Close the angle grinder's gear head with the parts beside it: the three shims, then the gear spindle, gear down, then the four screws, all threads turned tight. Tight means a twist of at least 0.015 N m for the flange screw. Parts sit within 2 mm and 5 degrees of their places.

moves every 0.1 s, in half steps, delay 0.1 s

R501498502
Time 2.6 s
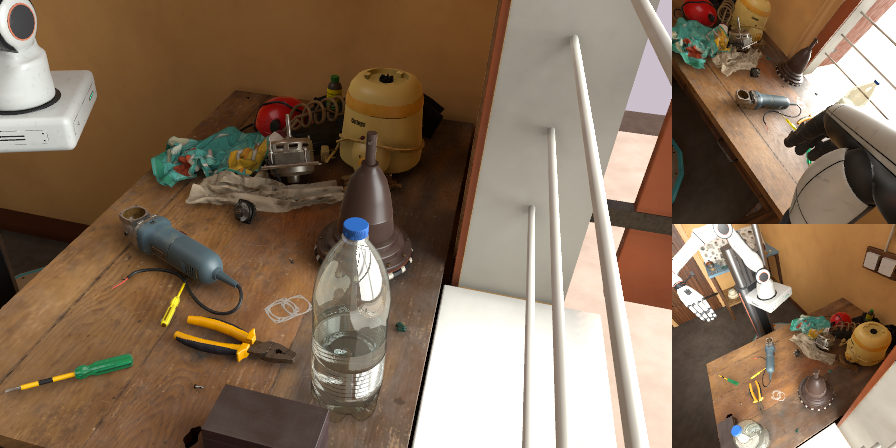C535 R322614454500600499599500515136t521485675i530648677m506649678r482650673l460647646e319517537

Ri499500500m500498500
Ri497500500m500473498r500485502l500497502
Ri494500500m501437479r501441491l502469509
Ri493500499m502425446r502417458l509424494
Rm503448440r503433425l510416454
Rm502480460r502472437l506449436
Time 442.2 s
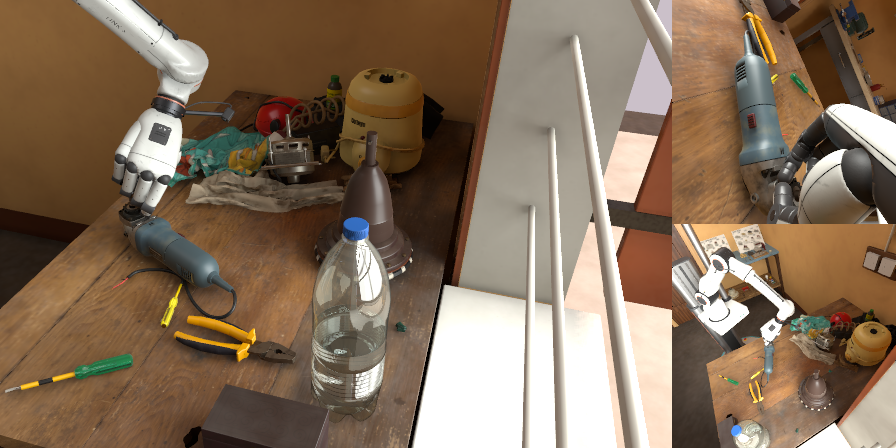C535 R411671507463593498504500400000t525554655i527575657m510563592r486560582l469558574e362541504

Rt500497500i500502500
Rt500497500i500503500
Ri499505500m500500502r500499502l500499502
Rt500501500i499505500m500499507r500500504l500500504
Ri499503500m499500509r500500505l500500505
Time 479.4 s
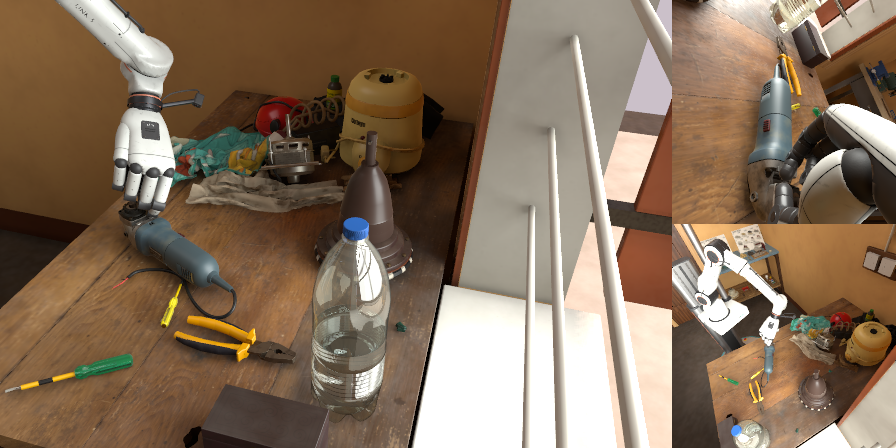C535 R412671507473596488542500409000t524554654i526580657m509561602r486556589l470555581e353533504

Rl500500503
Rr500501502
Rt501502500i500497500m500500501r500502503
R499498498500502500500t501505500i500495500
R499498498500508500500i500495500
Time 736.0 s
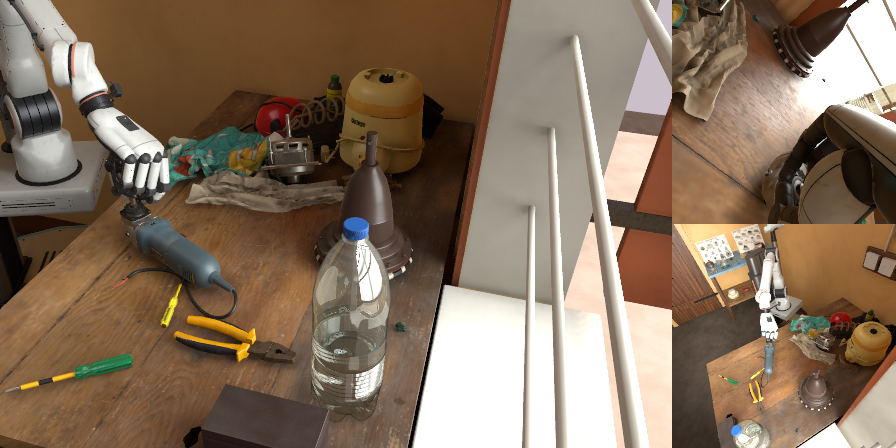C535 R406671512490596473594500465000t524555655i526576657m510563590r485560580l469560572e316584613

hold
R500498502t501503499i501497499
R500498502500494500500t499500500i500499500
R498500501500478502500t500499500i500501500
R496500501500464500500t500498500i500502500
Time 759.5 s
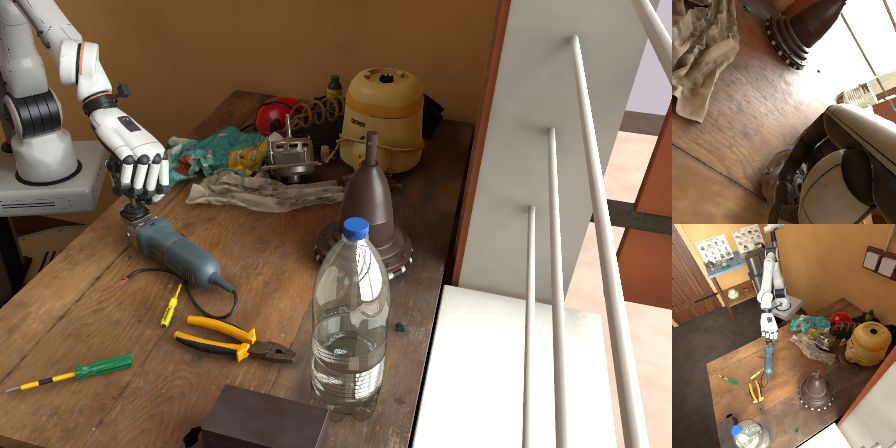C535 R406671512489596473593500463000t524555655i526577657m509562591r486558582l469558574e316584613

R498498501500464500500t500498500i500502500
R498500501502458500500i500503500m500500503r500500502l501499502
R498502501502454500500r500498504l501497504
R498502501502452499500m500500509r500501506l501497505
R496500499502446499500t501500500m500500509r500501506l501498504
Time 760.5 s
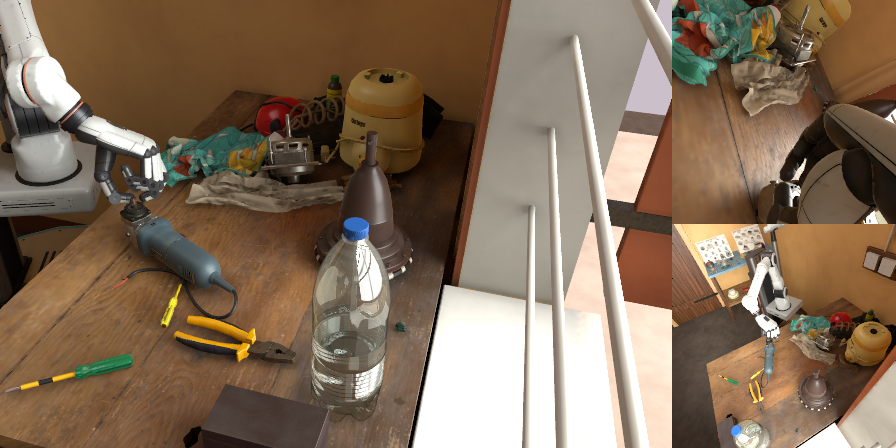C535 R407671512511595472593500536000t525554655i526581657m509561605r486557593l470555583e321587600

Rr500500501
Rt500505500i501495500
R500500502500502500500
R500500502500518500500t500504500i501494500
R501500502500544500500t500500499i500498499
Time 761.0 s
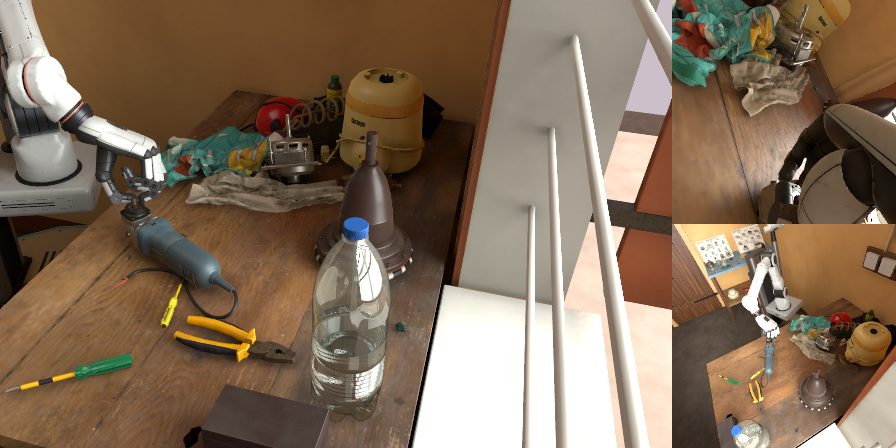C535 R407671512509596472595500530000t524556655i526577658m509561605r486557594l470555584e321586602

R501500502500556500500t500503497i500497497m500501497r500500497l500500498
R501500502498554501500t501504497m500500496r500500496l501500496
R501498502498552501500t501505498i501496498m500500495r500500496
R501498502498548500500t501505498i501495498m500500495r500500496l501501496
R501498502496544499500t501506498i501494498m500500495r500500496l501501496
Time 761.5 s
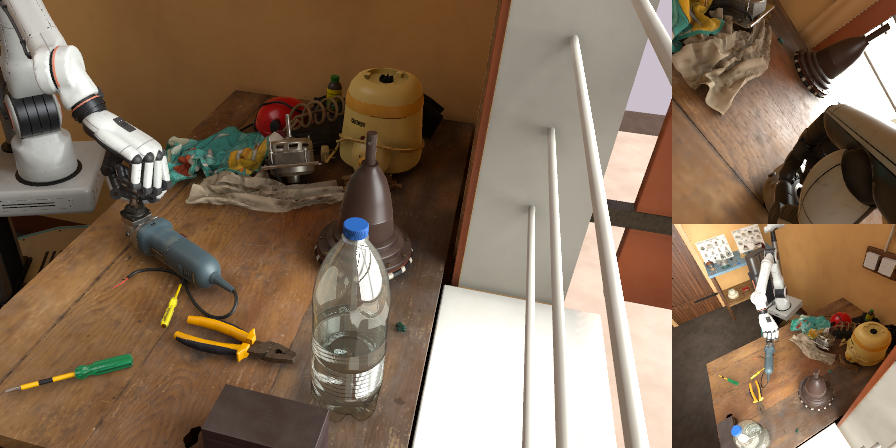C535 R406672512494596473598501480000t524556654i526577657m509562599r486557589l470556580e317584611

R502498500496540499500t501506497i501494497m500500496r500500496
R502498500498528500500m500500496r500501496l500501497
Rm500500496r499501496l500501497
R500496500498502501500m500500496r499501496l500501497
Rt501505498i501496498m500501497
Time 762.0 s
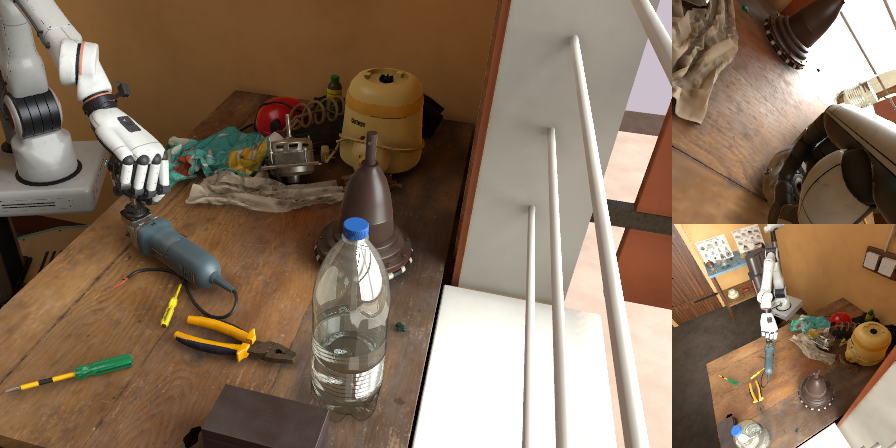C535 R406671512488596474592500460000t524556655i526577657m510562592r486558583l470558574e316584613

Rt500503499i500498499m500502498r500502498l500501499
Rt500502499m500501501r500502500l500501500
R500498502500498500500t500501499i500499499m500500501r500501500
R501498502500496500500t500500499i501500500m500499501r500499500l500499500
R500498502500486500500t500499500i500501500m500499500
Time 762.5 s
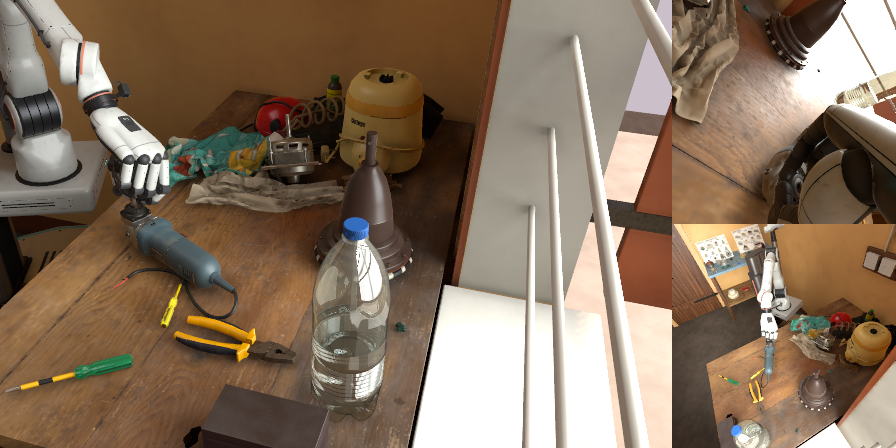C535 R406671512489596474592500462000t524555655i527577657m510563591r486559581l469558574e316584613

R498498501500470500500t500498500i500502500r500499500
R496500501500462500500i499503500r500499501l501500501
R498500501502458499500m500499507r500499506l501499505
R498500501502452499500m499500509r500499505
R498502500502448499500m500500504r500498505
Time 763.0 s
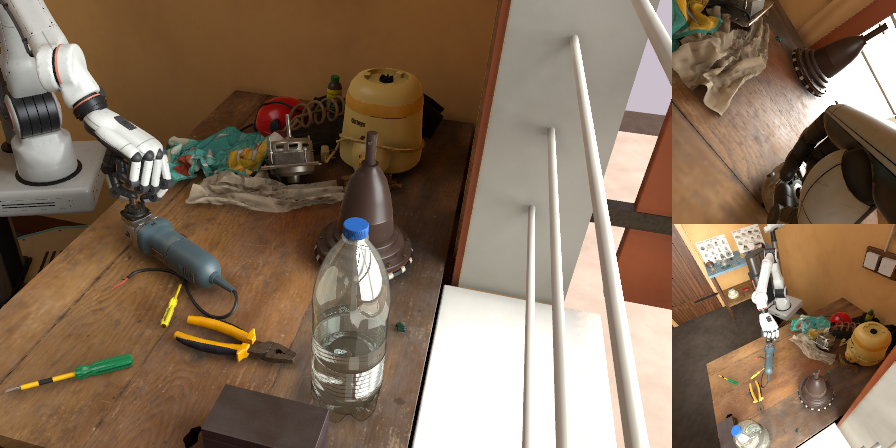C535 R406671512499595470600501497000t524554655i526580657m509561597r486557586l469557578e318585610

R498500500502442499500m500500503r499501505l500500502
R496502499502440499500m500500503r499501505l500500502
R498500500502460499500m499502505r500501505l500500502
R498500500504484501500m499500503l500500502
R500500502m500500503l501500502
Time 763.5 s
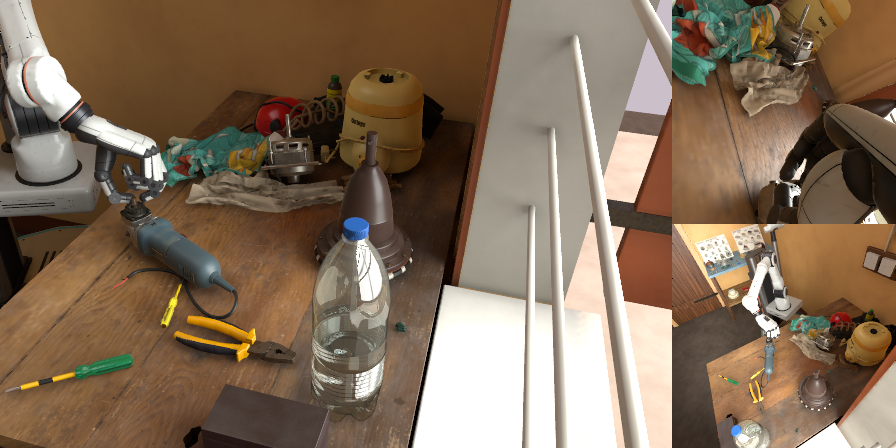C535 R407671512511595472593500536000t524553655i526581657m509562603r486557593l469557581e321587600

Rm500500503l501500502
Rl501500502
Rl500499502
Rt500505500i501494500
R500500502500502500500
R500500502500516500500t500505499i501494499
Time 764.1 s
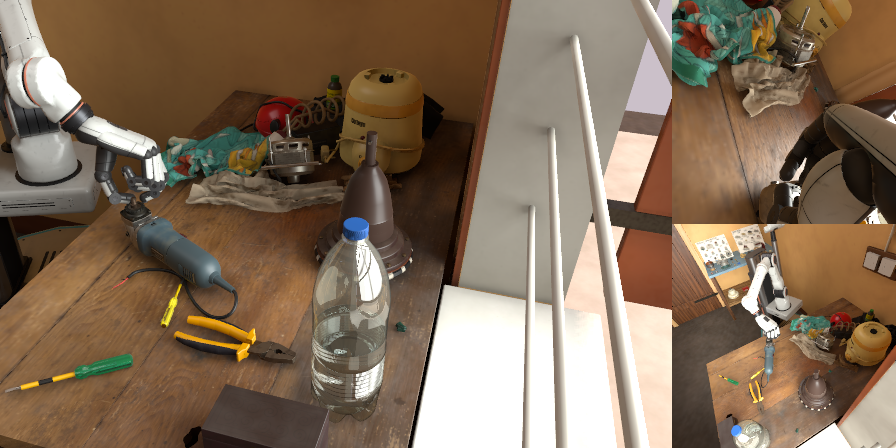C535 R407671512510596473593500536000t525556655i526578658m509562605r486557594l469556584e322587600

R501498502500540500500t500501498i500498498l501500500
R501500502498556500500t500503497i500496497m500500497r500500497l501500498
R501500502498556501500m500499495r500500496l501501496
R501498502498552501500t501504498r500500496
R501496502496548499500m500500495r500500496l500501496
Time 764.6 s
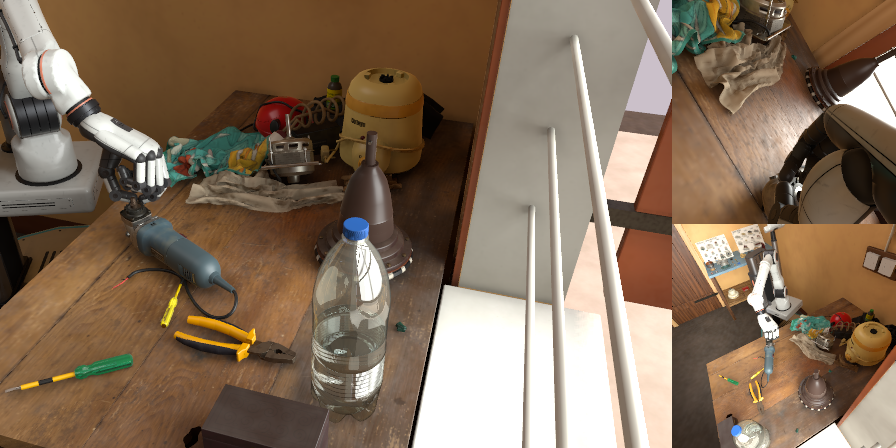C535 R406672512498596472600501495000t524556654i526577657m509562601r486557591l470556581e318585610

R501496502496544499500t501505498i501496498m500500495r500500496l500501497
R501496502498540500500m500500496r500501496l500501497
R501496502498530500500t501506497i501495497m500500496r500501496l500501497
Rt501504498i500496498m500500496r500501496l500501497
Rt501503498i500497498m500501497r499501498
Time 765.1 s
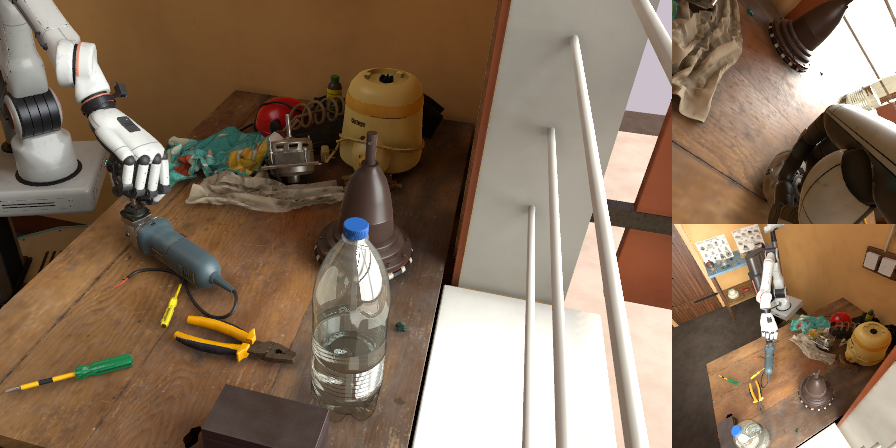C535 R406672512489596475592500460000t524556654i526577657m509562594r486558584l469558576e316584613

R500496500m500501499r499502499l501500500
Rl501500500
Rt501503499
Ri501498499m500500501r500500501l500499501
R502494500m500500502
hold
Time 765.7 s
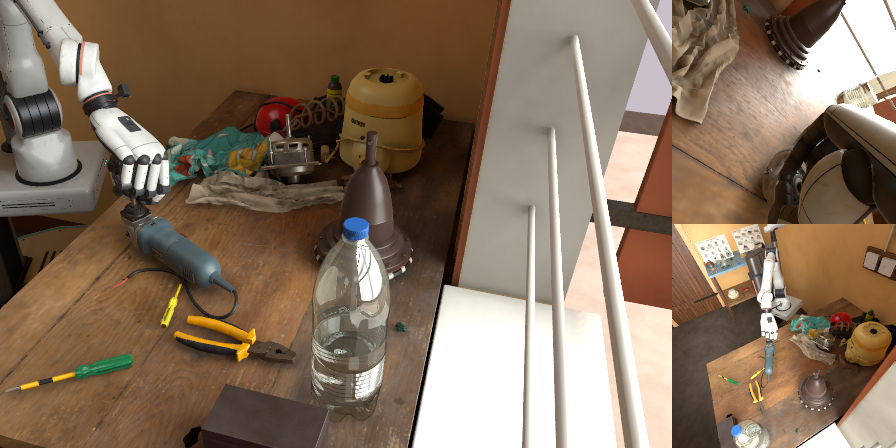C535 R406671512489596474592500461000t525555655i527577657m509562593r486559584l469558576e316584613

Ri500498499
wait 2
Rt500502499i500499500
R500496502500496500500t500500499i501500500
R498498501500480500500t500499500i500501500
R498498501500466500500t500498500i500502500
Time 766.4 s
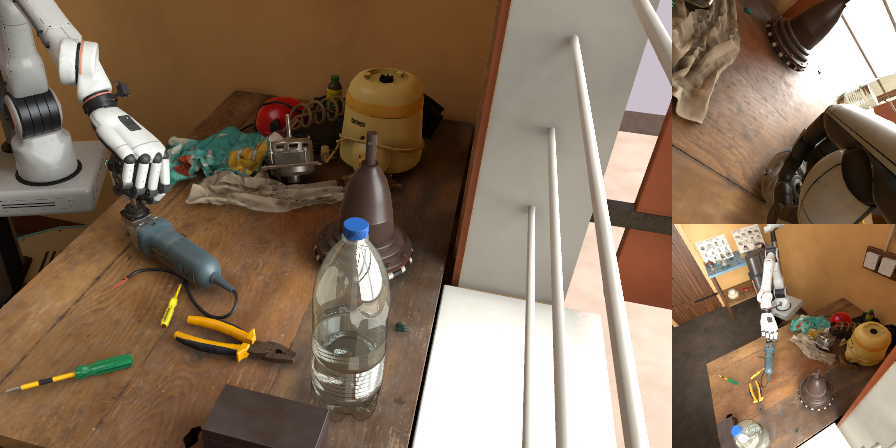C535 R407671512490596472594500467000t525555655i527577657m509562594r486559584l469557576e316584613

R498502501500460500500t500497500i499503500
R498502501502456500500t500499500i499503500m500500503r500499503l500499502
R498502501502450500500m500498505r500497504l501499505
R498500501502446499500m500498506r500497505l501499506
R496500501504440499500m500499505r500498504l501499505
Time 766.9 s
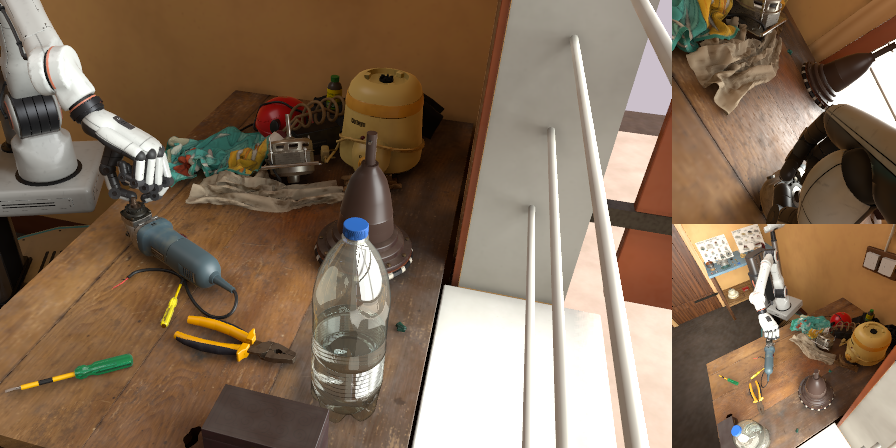C535 R407671512503595470599501511000t525553655i526581657m509561599r486556588l470556581e319585607

R496502499504444499500t500500499r500500503
R498502500504468499500m499501503r500500502l500500502
Rm499501503r500501502
Rr500501502
Rm500501502r500501502
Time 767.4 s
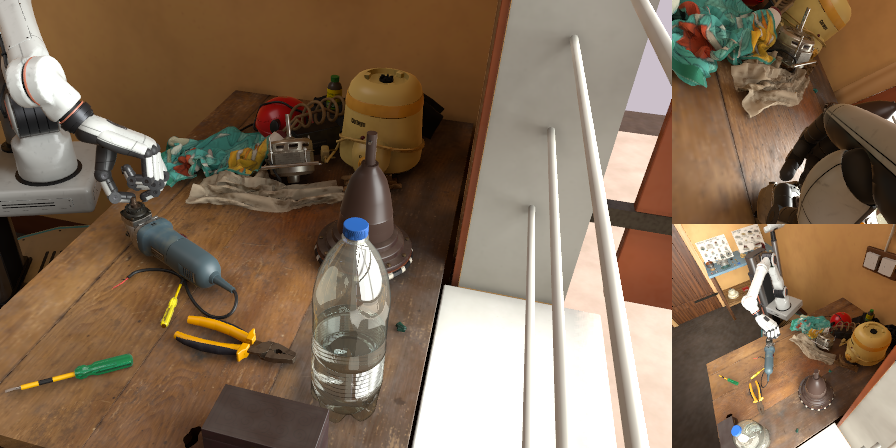C535 R407671512511596473593500537000t525553654i526581657m509561604r486557593l469556584e322587600

hold
hold
R498502501
hold
hold
R500500502
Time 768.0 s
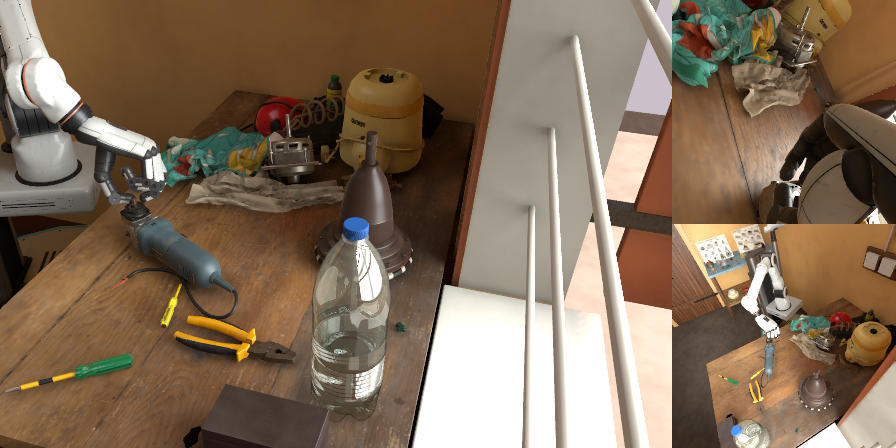C535 R407671512511596473593500536000t525553654i526581657m509562605r486557594l469556584e322587600

hold
Rt500501500i500498499
R500498502t500504500i501494499
R500498502500502500500
R500498502498522500500t499504500i500495500
R501498502498546501500t500500499i500499499
R503498503498556501500t500502498i500498498m500500498r500500498l501500499
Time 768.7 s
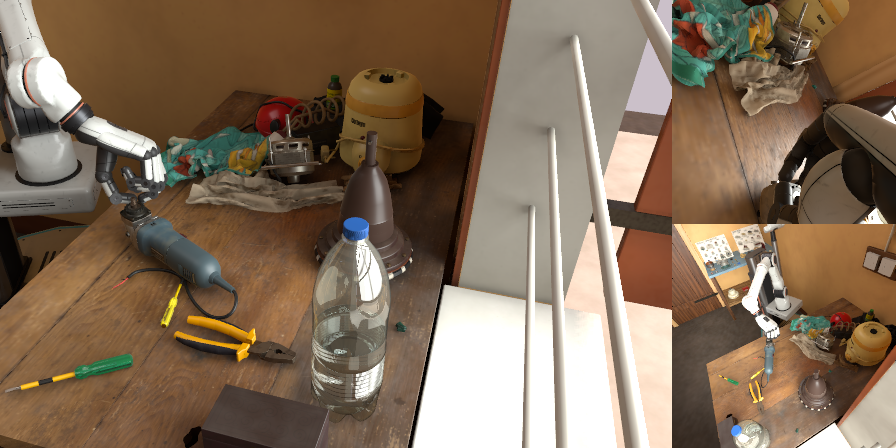C535 R407671512507596472597500525000t524556655i526577657m509562605r486557594l469556584e320586604

R503498503498556500500t501503498i501497498m500500496r500500496l501501496
R501498502498552500500m500500495r500500496
R501496502498546500500m500500495r500500496l500500496
R501496502496542499500m500500496r500501496l500500497
R502496500496536499500m500500496l500501497
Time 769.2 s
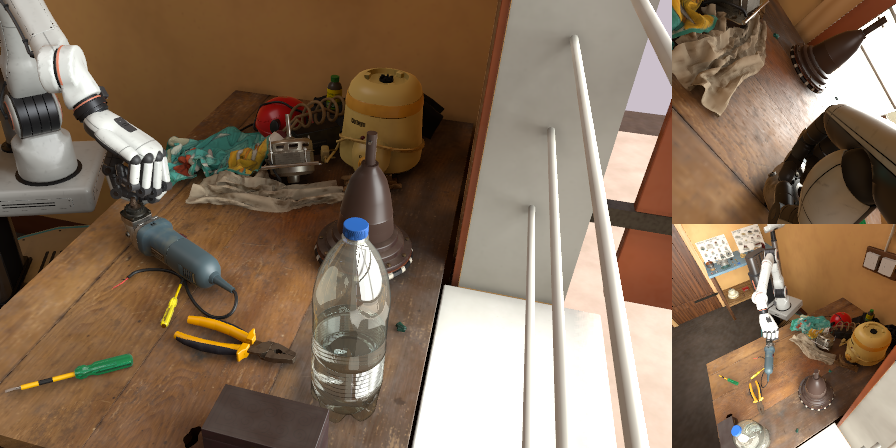C535 R406672512493596473597501477000t524556654i527576657m509562599r486557588l470556579e317584612

R502496500498520500500
Rr500501498
Ri500497498
Ri500497499m500501499l501500499
Rt501502499i500498499l500500499
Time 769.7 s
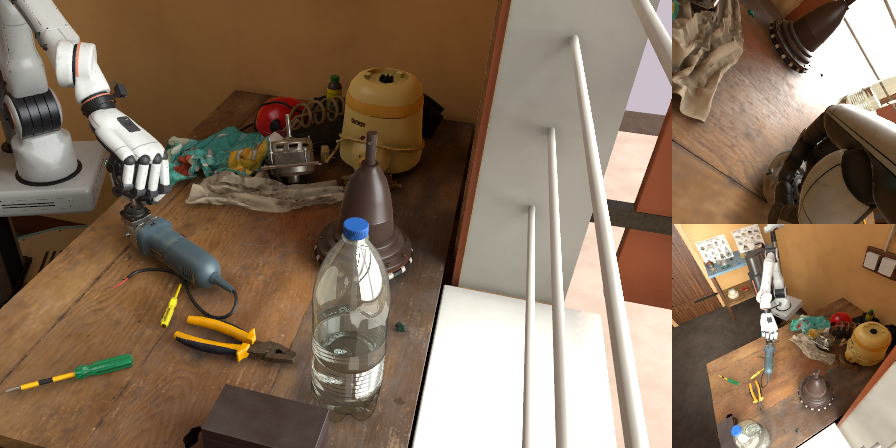C535 R406672512490596474593500464000t524556654i527576657m509562596r486558585l469558577e316584613

R500496500498498500500t500501500i501500500m500499500l500500501
R500498502500492500500t500499500i500501500m500499501r500500501l500500501
R498498501500476500500t500498500i500502500
R498498501500464500500i500502500
R498500501502458500500i500503500m500500501r500500501
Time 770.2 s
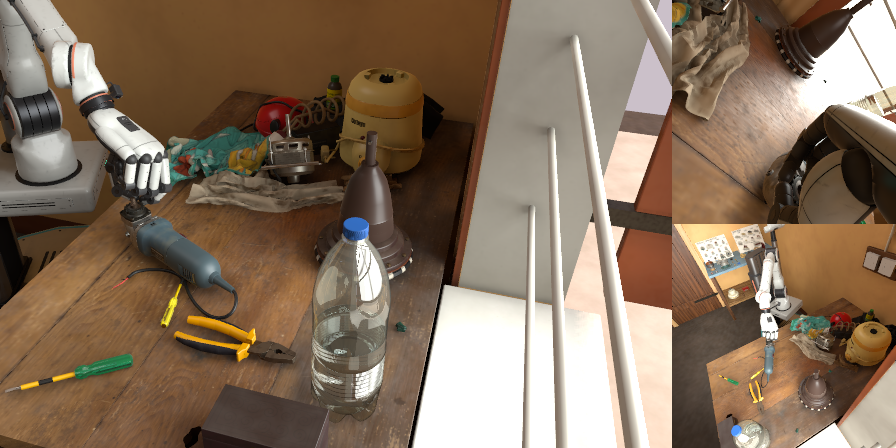C535 R406671512493596471597500476000t524554655i527577657m509562596r486558585l469558577e317584612

R498502501502452500500i499502500m500500503r500500503l500500502
R496502499502448499500m500500507r499500504
R496500499502442499500m500500507r499501504l500500502
R498500501502440499500m500500503r500500503l500500502
R500500502504458499500m500501503r500500503l500500502
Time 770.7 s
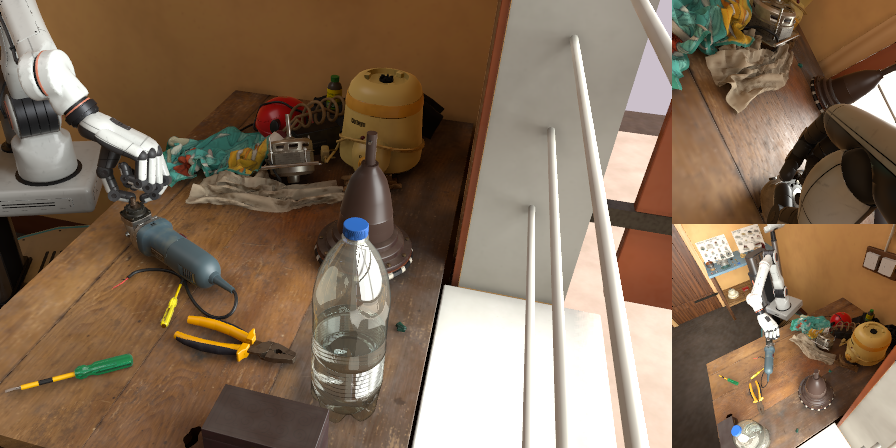C535 R407671512507595470597500525000t524553655i526580657m509561603r486559590l469558580e320586603

R498502500504484501500l500500502
Rr500499502
R500500502l501499501
Rt500502500i500498500r500499501l501498503
Rt500505500i501495500l501498502
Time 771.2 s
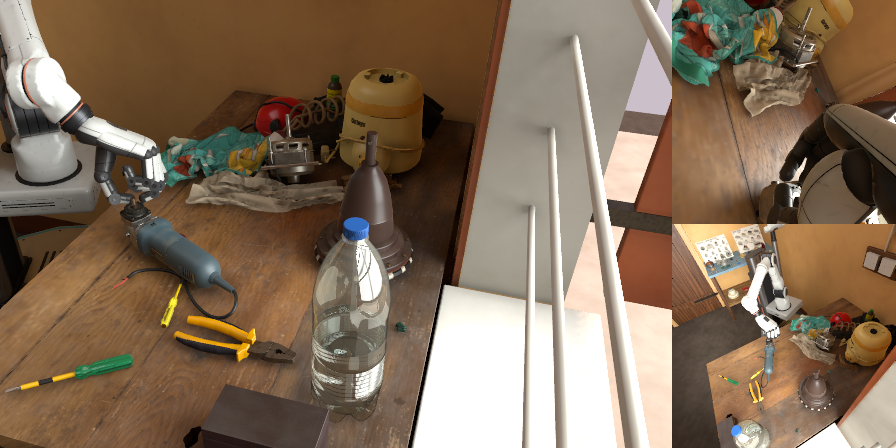C535 R407671512511596473593500537000t524553655i526580657m509562605r486557593l469557583e322587600

R500500502500504500500i501494500
R500498502500524500500t500499500i500499499
R501500502500548500500t500501498i500498498m499500499r500500499l501500499
R501500502498556500500t501503497i501497497m500500496r500500496l501501497
R501498502498554500500t501503498m500499495l501501496
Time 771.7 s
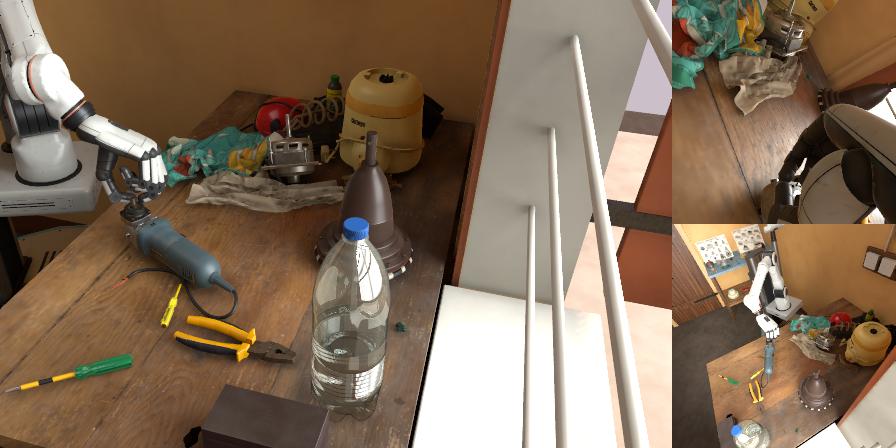C535 R407672512504596472599500514000t524555654i526577657m509562604r486557593l470556584e319585606

R501498502498552500500t501504499i501496498m500500495r500500496l501501496
R501498502498546501500m500500496r500500496l500501497
R501498502498542501500t500505498i500495497m500500496r500500496l500501497
R502498500496536499500m500500496r500501496l500501497
R502496500496520499500t501505498m500500496r500501496l500501497
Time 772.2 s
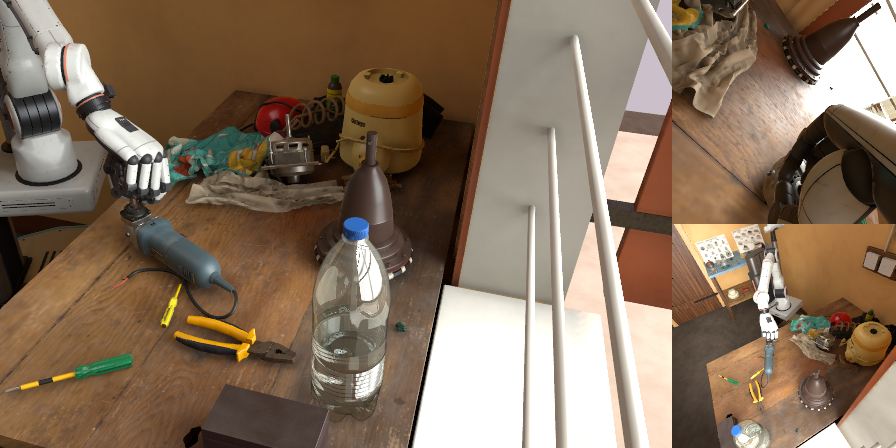C535 R406672512491596474595501469000t524556654i526577657m509562597r486557586l470557578e317584613

Rm500500496r500501496l500501497
Rm500500496r500501496l500501497
hold
Rt501503498i501496498m500501499r500501499
R500498502500498500500t500501500i500499500m500500501r500500501l500500501
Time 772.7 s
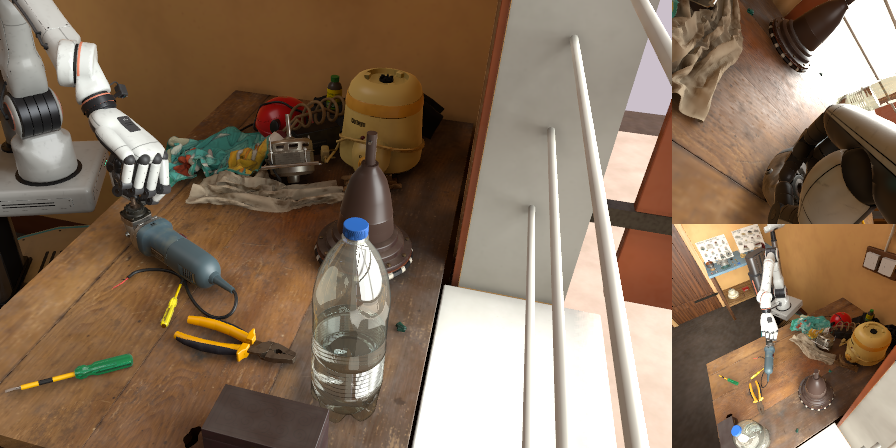C535 R406672512489596473593500464000t524556654i526577657m509562591r486558581l469559573e316584613

R500498502500492500500t500499500i500501500m500500502r500499502
R500498502500476500500t500498500i500502500
R498500501502464500500
R498500501502456500500t500499500i500502500m500500503r500499503l500499502
R498500501502452499500m500497505r500499506l501497506
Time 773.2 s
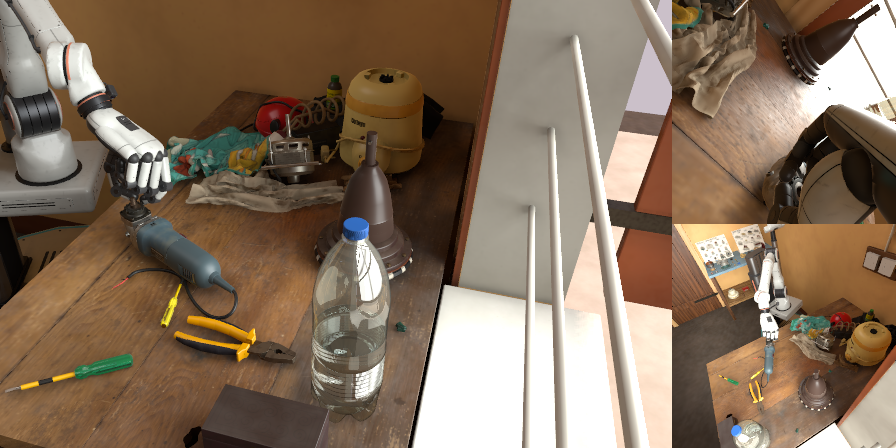C535 R406671512494596471599501483000t524554654i526579657m509562593r486558583l469559574e317584611

R498502501502448499500m500497506l501498506
R496500499502444499500m500498505l500501504
R496502499502438499500m500500503r500500503l500500502
R498502500504456499500m500500503l500500502
R500502500504482501500m500501503r499500503
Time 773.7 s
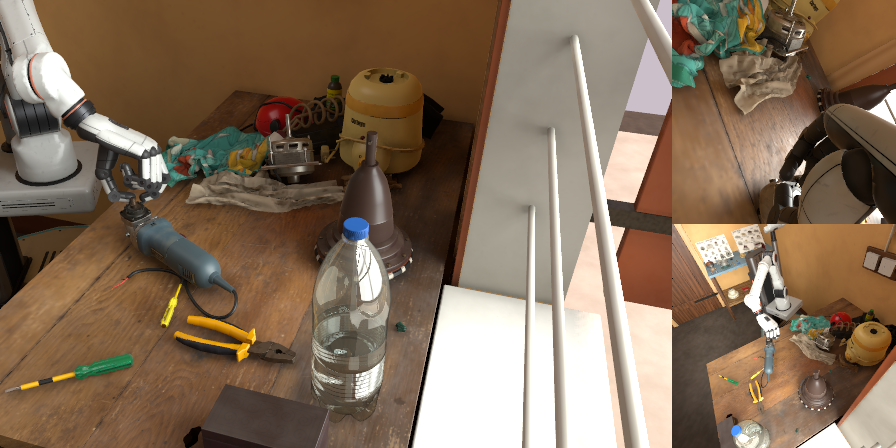C535 R407671512510595471594500535000t524554654i526580657m509559600r487556590l469557581e321587600

Rr499500503l501500502
Rm500501502l501499501
Ri500498500m499502503r500501502l501499502
R498498501500502500500t500504501i500495500
R498498501500504500500i500495500
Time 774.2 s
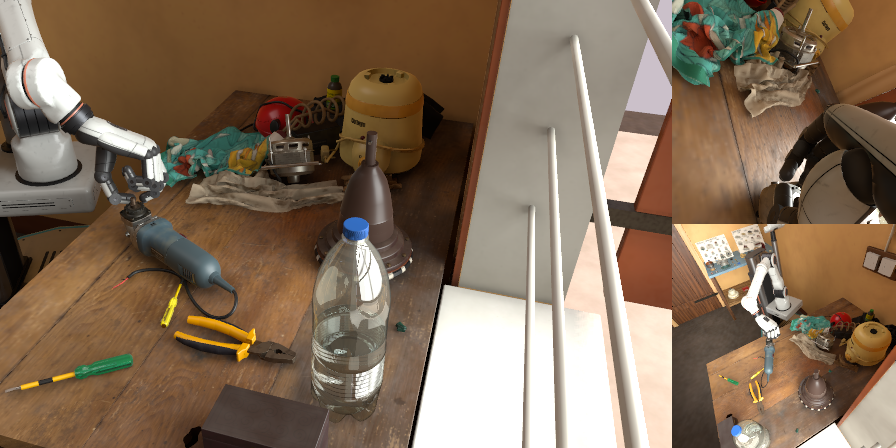C535 R407671512511596473592500538000t524554654i526579657m509561605r486557594l470556584e322587600

R500498502500522500500t500505500i500495499
R501500502500546500500t500501499i500498499
R503500503498558500500t500503497i501496497m500500498r500500497l500500498
R503500503498556501500i501495497m500500495r500500496l500500496
R501500502498552501500t501505497i501495497r500500496l501500496
